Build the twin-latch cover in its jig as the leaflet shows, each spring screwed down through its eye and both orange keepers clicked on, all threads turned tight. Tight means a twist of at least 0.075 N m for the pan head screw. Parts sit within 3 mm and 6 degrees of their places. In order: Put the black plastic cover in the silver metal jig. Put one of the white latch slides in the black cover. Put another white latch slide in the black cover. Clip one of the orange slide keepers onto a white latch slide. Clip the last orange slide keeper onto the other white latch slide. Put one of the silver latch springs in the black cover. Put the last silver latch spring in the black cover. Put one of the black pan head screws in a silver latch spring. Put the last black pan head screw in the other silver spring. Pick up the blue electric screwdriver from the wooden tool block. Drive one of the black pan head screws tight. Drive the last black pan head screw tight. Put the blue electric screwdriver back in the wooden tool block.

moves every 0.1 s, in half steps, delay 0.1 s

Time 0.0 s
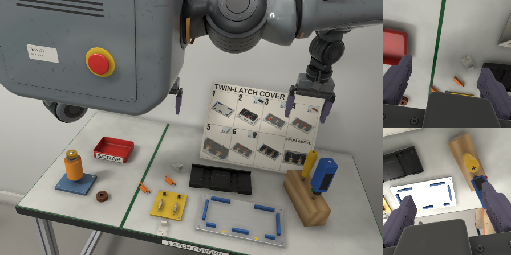C533 R597621460500600500598500480094e607519395 L489651507500600500598500481094e426609443

hold
R500496500 L500496500
R500484500e500484500 L500484500e500484500
R500468500e499466502 L500468500e500466500
R502456501e500458500 L502456501e500458500
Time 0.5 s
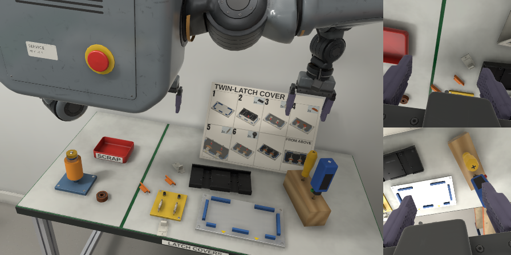C533 R597619460500600500598500480094e607518395 L488648507500600500598500481094e426608443

R500448500e500460496 L500448500e501458503
R498452499e499460497 L500452500e499458502
R500458500e500458500 L500458500e500458500
R500460500e499458502 L500460500e500458500
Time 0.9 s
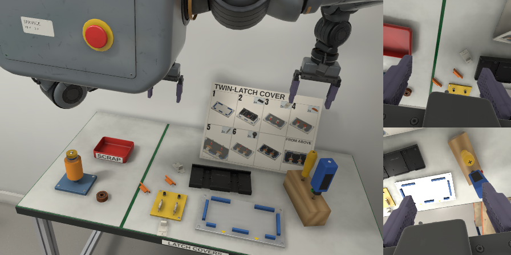C533 R597609460500600500598500480094e607509394 L489639507500600500598500481094e426599444

R500458500e500458500 L500458500e500458500
R500460500e499458502 L500460500e500460500
R500464500e499460502 L500464500e500460500
R500472500e500460504 L500472500e501460498
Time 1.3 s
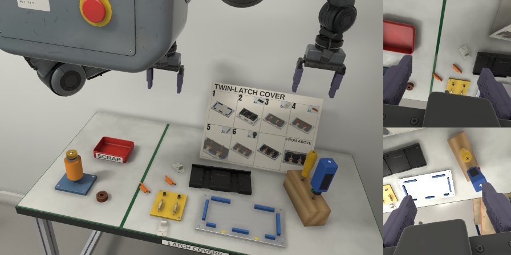C533 R597599460500600500598500480094e607499394 L489628507500600500598500481094e426589444

R500484500e500472504 L500484500e501474498
hold
hold
hold
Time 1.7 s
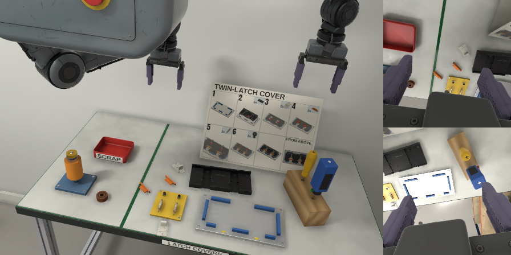C533 R597596460500600500598500480094e607494395 L489626507500600500598500481094e426584443

hold
L477504498
R500500500 L449510496
L423518490
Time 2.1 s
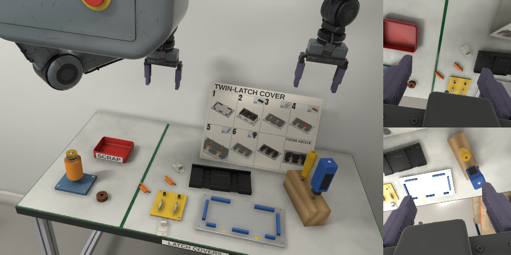C533 R597596460500600500598500480094e607494395 L485626507500600500598500481094e424585443

L408520490
L401522489
L400522491
L401522489
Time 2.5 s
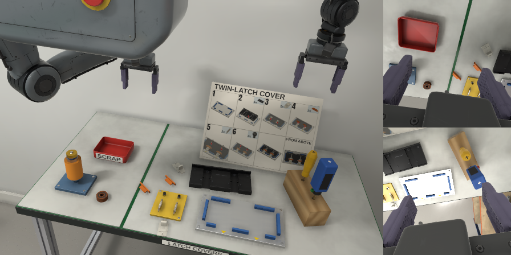C533 R597596460500600500598500480094e607494395 L465631505500600500598500481094e413589434

L401522489
L401522489
L403522490
L403522490
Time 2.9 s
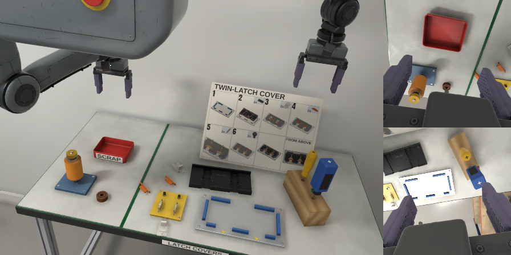C533 R597596460500600500598500480094e607494395 L445635503500600500598500481094e403592423

L401520489
L401520489
L403522490
L407520492
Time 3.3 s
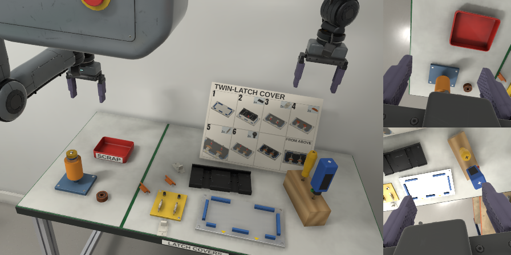C533 R597596460500600500598500480094e607494395 L423640500501600500598499481094e400592413

L416518491
L439514493
L461510495
L478504499
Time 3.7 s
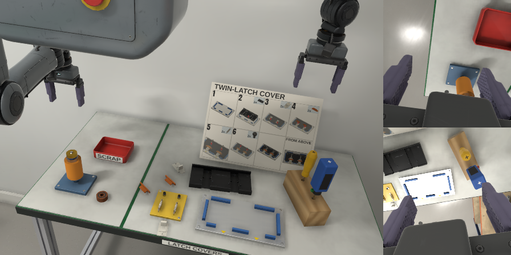C533 R597596460500600500598500480094e607494395 L404644498501600500598499481094e401592408

L489502499
L496500500
hold
hold
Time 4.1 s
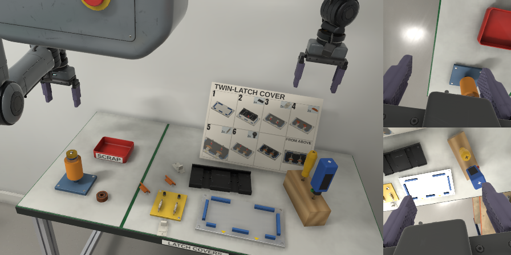C533 R597596460500600500598500480094e607494395 L402644498500600500598500481094e401591407

hold
B498504500
B494515500
B489525500
B488528500
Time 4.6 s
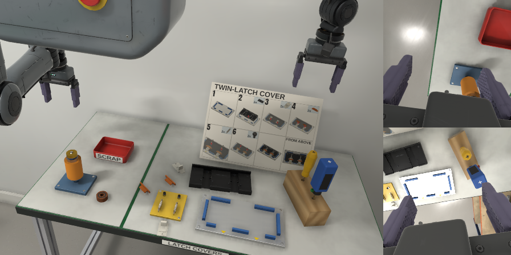C533 R595595460500600500598500480094e604494394 L400644498500600500598500481094e398591407

B491520499
hold
hold
hold
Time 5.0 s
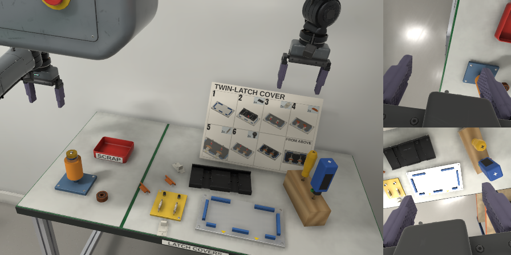C533 R585596457500600500598500480094e595494392 L389644496500600500598500481094e389591405

hold
hold
hold
E501500
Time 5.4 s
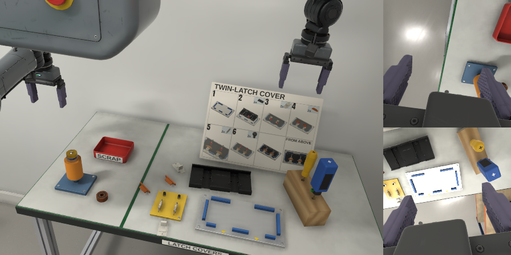C533 R586596457500600500598500480094e595494392 L391644496500600500598500481094e390591405

E515501
E542504
E575507
E605510
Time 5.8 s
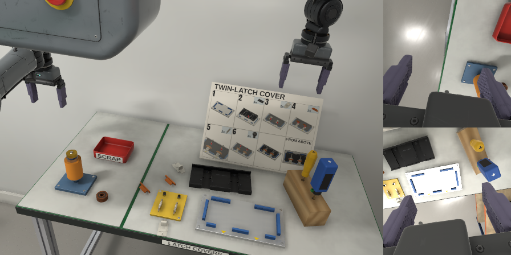C533 R586596457500600500598500480094e595494392 L391644496500600500598500481094e390591405

E625512
E631513
E623512
E601510
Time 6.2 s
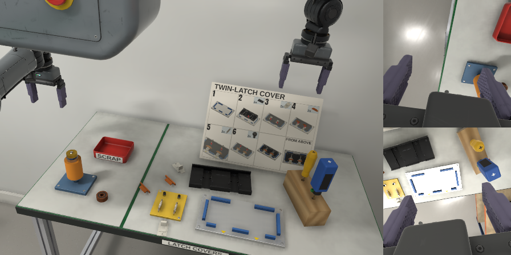C533 R586596457500600500598500480094e595494392 L391644496500600500598500481094e390591405

E567506
hold
hold
hold
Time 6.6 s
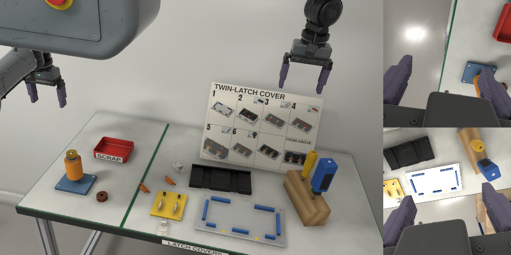C533 R586596457500600500598500480094e595494392 L391644496500600500598500481094e390591405

hold
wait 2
R498504500500500500492
R488522502
R476542503
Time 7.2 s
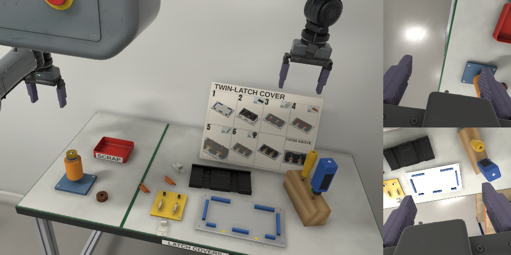C533 R586596457500600500598500480094e595494392 L391644496500600500598500481094e390591405

R462564504500498500500
R454580505
R453586507500498500500e486504582
R453582507e478500592
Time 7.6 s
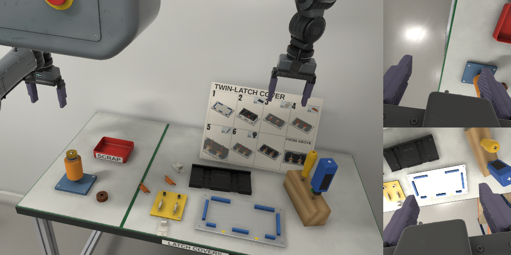C533 R578610458500600499598500481086e594493404 L391644496500600500598500481094e390591405

R466558505502498502500e479498569
R482530502e485500540
R492518502e492504522
R490518502e496510513
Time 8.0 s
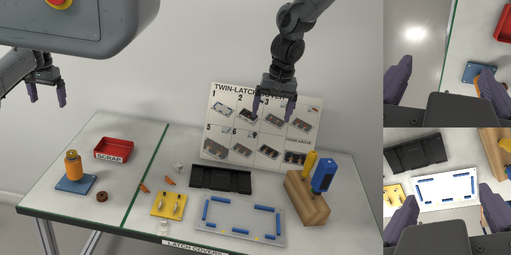C533 R571623459500600500598500482086e590493419 L391644496500600500598500481094e390591405

R488518502500498500500e492506522
R488520500e482494540
R486522503e465478562
R484524499e433466601
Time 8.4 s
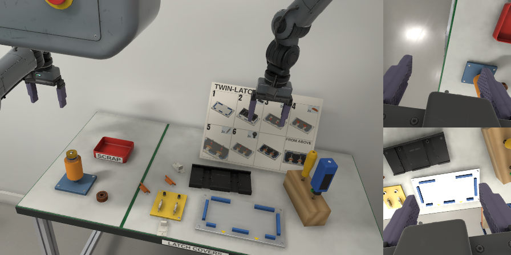C533 R568627460500600500599500483086e587493426 L391644496500600500598500481094e390591405

R490514500e402456622
R498502502e425470582
Re473488526
hold
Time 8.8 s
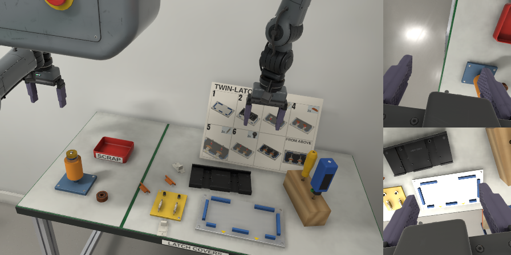C533 R566630460500600500599500483086e571486447 L390644496500600500598500481094e389592405

R500500500
hold
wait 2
R500502500 L500502500
L500506500
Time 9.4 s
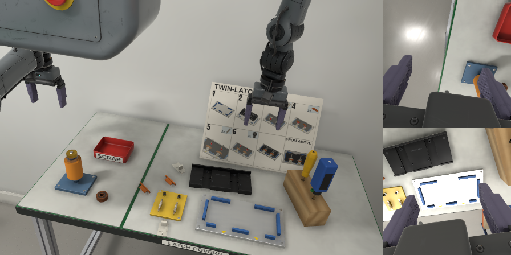C533 R566630460500600500599500483086e571486447 L391644496500600500598500481094e390592405

Re500502498 L500512500e500512500
Re499500494 L500514500e500518500
Re499500494 L500516500e500520500
Re498500492 L500520500e500520500
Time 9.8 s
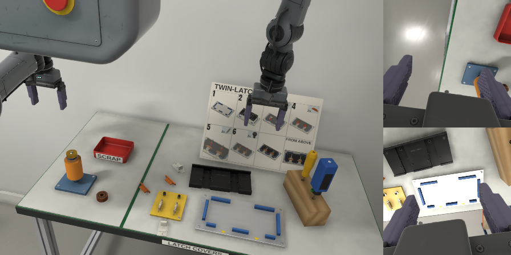C533 R566631460500600500599500483086e571486446 L391647496500600500598500481094e390594405

Re498500490 L500524500e500524500
Re498500488 L500526500e500526500
Re498502488 L500528500e500530500
Re497502486 L500530500e500532500
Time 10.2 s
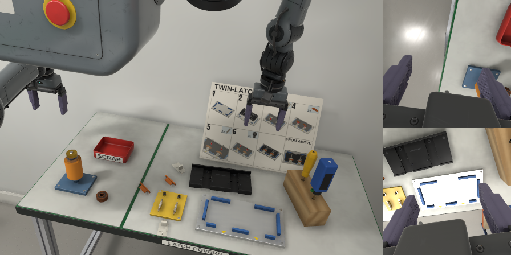C533 R566631460500600500599500483086e570487444 L391652496500600500598500481094e390599405

Re497502484 L500534500e500534500
R500498500e498502480 L500536500e500538500
Re498504478 L500538500e500540500
Re496504478 L500540500e498540500
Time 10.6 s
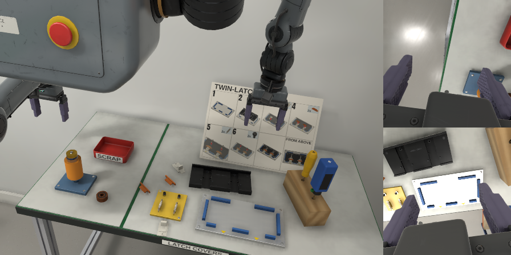C533 R566631460500600500599500483086e570487441 L391660496500600500598500481094e390607405

Re496506478 L500542500e498540500
Re497508476 L500542500e500540500
Re497508474 L500544500e500540500
Re497508474 L500544500e500540500
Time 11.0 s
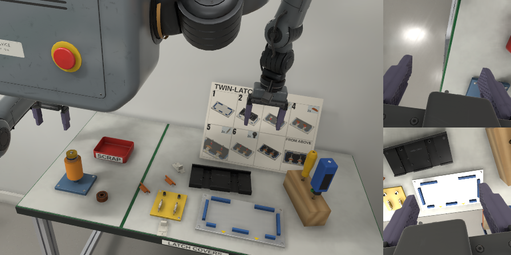C533 R566630460500600500599500483086e569489436 L391668496500600500598500481094e390616405

Re496510472 L500544500e500540500
Re496512472 L500544500e500540500
Re495512473 L500542500e500540500
Re495512473 L500540500e500540500
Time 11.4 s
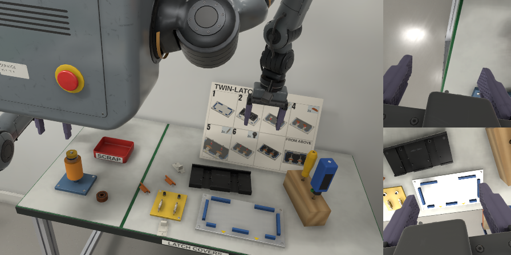C533 R566630460500600500599500483086e568491429 L391678496500600500598500481094e390625405

Re494514471 L500538500e500540500
Re494516471 L500540500e500540500
Re494516471 L500540500e500540500
Re494518471 L500540500e500540500
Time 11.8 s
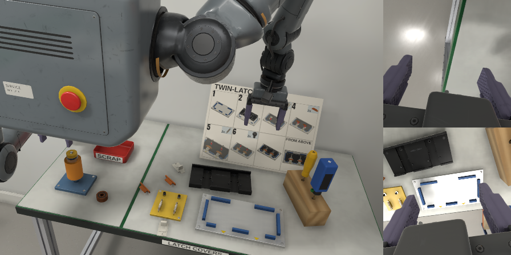C533 R566630460500600500599500483086e567494423 L391688496500600500598500481094e390634405

Re494518471 L500538500e500540500
R500502500e492520471 L500536500e500540500
Re492520471 L500532500e500540500
Re490520471 L500530500e498540500
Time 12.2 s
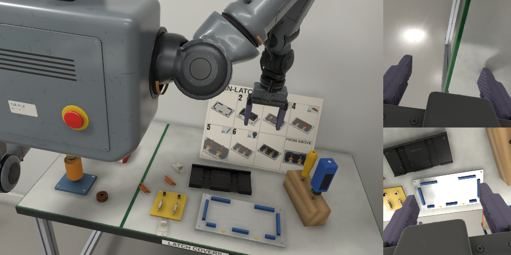C533 R566631460500600500599500483086e566498416 L391697496500600500598500481094e390642405

Re493518475 L500528500e498534500
Re496516480 L500534500e496528499
Re497514484 L500542500e485522499
Re497512486 L500548500e476520494
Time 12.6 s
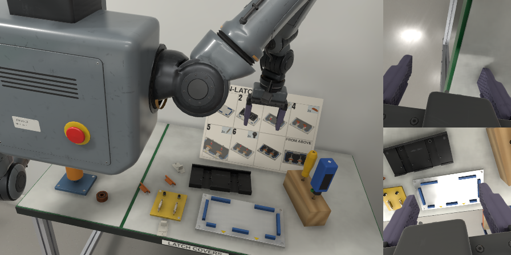C533 R566631460500600500599500483086e564502410 L391699496503600500598497480094e393650405

Re496510489 L500554498e466518493
Re500498502 L504500499500500500500e496498499
L504500499501500504500e485490499
hold
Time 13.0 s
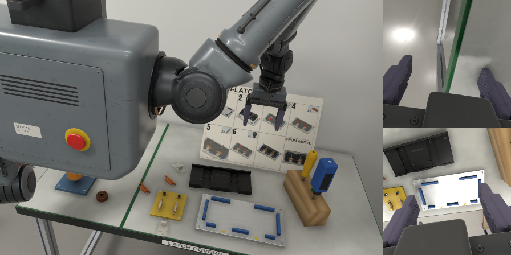C533 R566631460500600500599500483086e564504409 L392699495511599497597489480094e399652407

hold
hold
R502498500 L500498500
R500492500e500492500 L500492500e493492497
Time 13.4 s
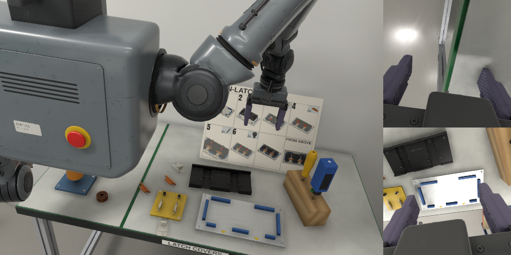C533 R566631460500600500599500483086e564503409 L391699496507600499598493480094e395651406

R500484500e500482502 L500482500e498482498
R500474500e500472502 L500474500e500472500
R500466500e500466502 L500466500e500464500
R500458500e500460498 L500456500e500460500
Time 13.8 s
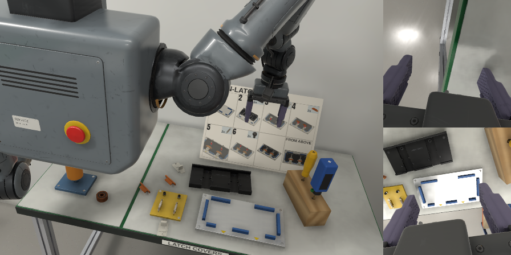C533 R566627460500600500599500483086e564499409 L391696496506600499598494480094e395648406

R500450500e497456495 L500450500e500460502
R500454500e499458496 L500456500e500460500
R500460500e500460500 L500458500e500460500
R500462500e500460500 L500460500e500460500
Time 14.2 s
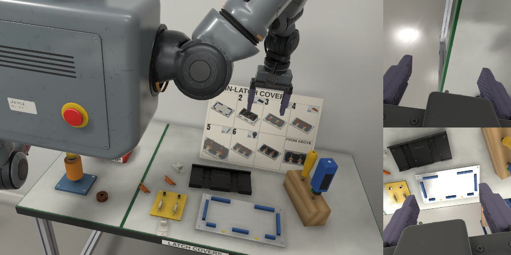C533 R566617460500600500599500483086e563490408 L391686496506600499598494480094e395639406

R500462500e500462502 L500464500e500460500
R500462500e500460502 L500462500e500460500
R500460500e500460500 L500460500e500460500
R500462500e500462500 L500462500e500460500
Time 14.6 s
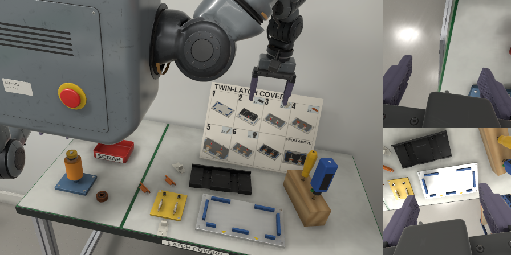C533 R566607460500600500599500483086e563481408 L391676496506600499598494480094e395630406

R500460500e500460500 L500460500e500460500
R500462500e500460502 L500462500e500460500
R500460500e500460500 L500460500e500460500
R500462500e502462500 L500462500e500460500
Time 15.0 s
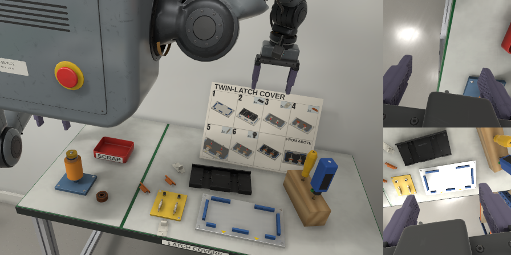C533 R566598460500600500599500483086e563472408 L391667496506600499598494480094e395621406

R500462500e502460500 L500462500e500460500
R500462500e500460500 L500460500e500460500
R500460500e500460500 L500460500e500460500
R500462500e500460502 L500462500e500460500
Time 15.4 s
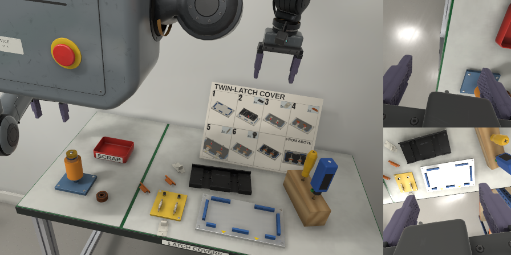C533 R566590460500600500599500483086e563463408 L391658496506600499598494480094e395612406

R500462500e500460502 L500462500e500460500
R500460500e500460500 L500460500e500460500
R500460500e500460498 L500460500e500460500
R500462500e500460500 L500462500e500460500
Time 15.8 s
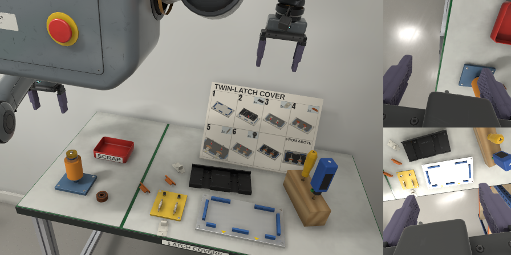C533 R566581460500600500599500483086e563454408 L391649496506600499598494480094e395603406

R500464500e503462504 L500464500e500460500
R500470500e504464507 L500472500e502460500
R500480500e504474507 L500482500e502470500
L500490500e500486500
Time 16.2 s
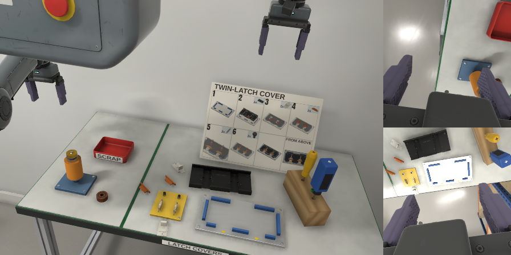C533 R566573460500600500599500483086e564445409 L391642496506600499598494480094e395594406

R500498500
hold
hold
R500498500
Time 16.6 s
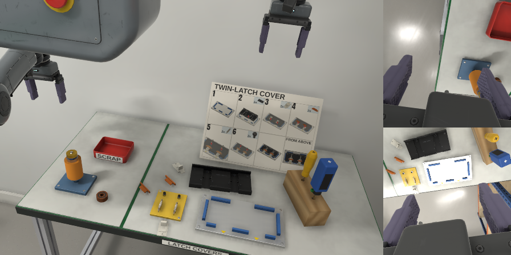C533 R566572460500600500599500483086e564444409 L391641496506600499598494480094e395592406

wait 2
R500500502
R499504504502498502500
R499506506505496503500
R498508509507496503500e518514490
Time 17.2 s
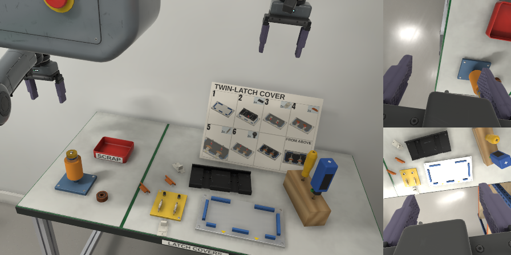C533 R566572460499600501599501484086e564444409 L391640496506600499598494480094e395592406

R498510513509496504500e526518487
R497514515509496504500e528520486
R497514517511494504500e528526486
R498516521513492505500e531528484
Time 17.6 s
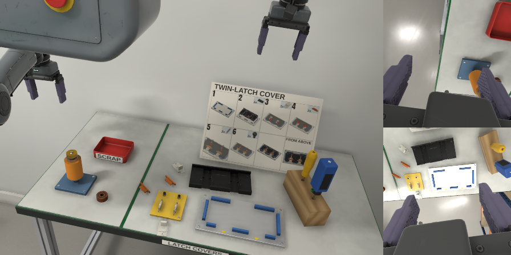C533 R566575463496600507599505488086e569448407 L391641496506600499598494480094e395592406

R498518523516492507500e535534481
R497520525518494507500e538540478
R497522525517494505500e540544478
R497522527519494504500e540550476
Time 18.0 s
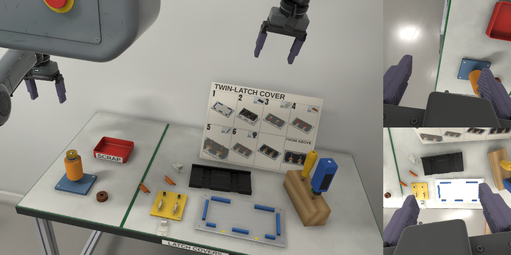C533 R565579468490598519599511494086e577456403 L391640496506600499598494480094e395592406

R498524529521494504500e539556472
R498524529521494504500e539562470
R498524531521496504500e539566470
R500526531523496502500e536572468
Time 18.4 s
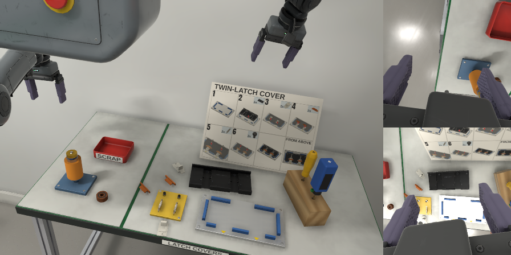C533 R565584474487594531599514500086e586468397 L391641496506600499598494480094e395593406

R500528529522498500500e532576467
R499530527522500500500e528584466
R502530528522502500500e524588465
R503532526522504498500e519592462
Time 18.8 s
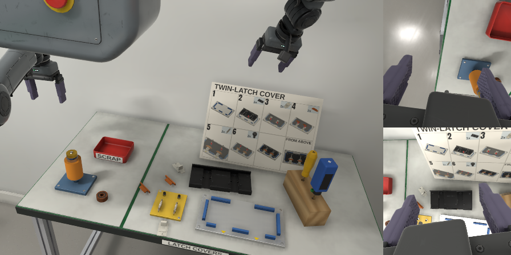C533 R565591482485586549599514505086e593485390 L391640496506600499598494480094e395592406

R502534522520504496500e513594461
R502536520519506494500e505600462
R502538518517508495500e497602464
R501540514515510495500e489602465
